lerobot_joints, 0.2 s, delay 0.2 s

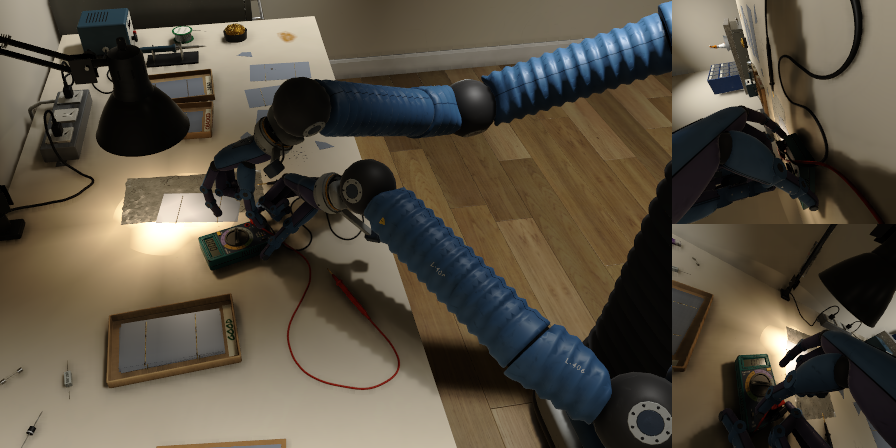R joints 68 17 -40 78 17 -91 61, 975 -142 821, 9 12 -99, 88 -47 3, 40, tips 15 2 143, 15 80 142, 6 35 79, -9 32 70. L joints 67 11 -60 82 31 -49 -38, 941 -144 774, 79 9 -61, -11 99 0, 63, tips 13 14 142, 15 -92 143, 7 -35 71, -9 -34 62. Torso joints 235. Camera 939 650 1515, -12 -72 -68, -99 17 0
{"right_j1.pos": 68.2, "right_j2.pos": 17.1, "right_j3.pos": -40.3, "right_j4.pos": 78.2, "right_j5.pos": 17.1, "right_j6.pos": -91.3, "right_j7.pos": 60.5, "right_grip.pos": 35, "right_thumb_x.pos": 15.2, "right_thumb_y.pos": 2.1, "right_thumb_z.pos": 143.2, "right_index_x.pos": 15.1, "right_index_y.pos": 80.4, "right_index_z.pos": 142.2, "right_middle_x.pos": 6.1, "right_middle_y.pos": 34.7, "right_middle_z.pos": 79.3, "right_ring_x.pos": -8.5, "right_ring_y.pos": 31.8, "right_ring_z.pos": 70.3, "left_j1.pos": 67.4, "left_j2.pos": 11.2, "left_j3.pos": -60.3, "left_j4.pos": 82.1, "left_j5.pos": 31.0, "left_j6.pos": -48.7, "left_j7.pos": -38.1, "left_grip.pos": 54, "left_thumb_x.pos": 13.2, "left_thumb_y.pos": 14.1, "left_thumb_z.pos": 142.5, "left_index_x.pos": 14.8, "left_index_y.pos": -92.2, "left_index_z.pos": 142.6, "left_middle_x.pos": 6.7, "left_middle_y.pos": -35.5, "left_middle_z.pos": 70.5, "left_ring_x.pos": -8.9, "left_ring_y.pos": -33.6, "left_ring_z.pos": 61.5, "t1.pos": 234.6}

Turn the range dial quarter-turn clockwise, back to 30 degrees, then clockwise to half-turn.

{"right_j1.pos": 65.5, "right_j2.pos": 23.1, "right_j3.pos": -40.5, "right_j4.pos": 88.0, "right_j5.pos": 18.4, "right_j6.pos": -84.5, "right_j7.pos": 53.6, "right_grip.pos": 48, "right_thumb_x.pos": 15.2, "right_thumb_y.pos": -7.9, "right_thumb_z.pos": 141.2, "right_index_x.pos": 15.1, "right_index_y.pos": 91.4, "right_index_z.pos": 142.2, "right_middle_x.pos": 6.1, "right_middle_y.pos": 34.2, "right_middle_z.pos": 80.7, "right_ring_x.pos": -8.5, "right_ring_y.pos": 31.1, "right_ring_z.pos": 69.6, "left_j1.pos": 67.3, "left_j2.pos": 13.8, "left_j3.pos": -59.9, "left_j4.pos": 89.0, "left_j5.pos": 32.5, "left_j6.pos": -52.3, "left_j7.pos": -37.6, "left_grip.pos": 68, "left_thumb_x.pos": 15.5, "left_thumb_y.pos": 24.9, "left_thumb_z.pos": 140.0, "left_index_x.pos": 14.8, "left_index_y.pos": -104.2, "left_index_z.pos": 142.6, "left_middle_x.pos": 6.7, "left_middle_y.pos": -34.2, "left_middle_z.pos": 79.1, "left_ring_x.pos": -8.9, "left_ring_y.pos": -31.8, "left_ring_z.pos": 70.6, "t1.pos": 234.0}
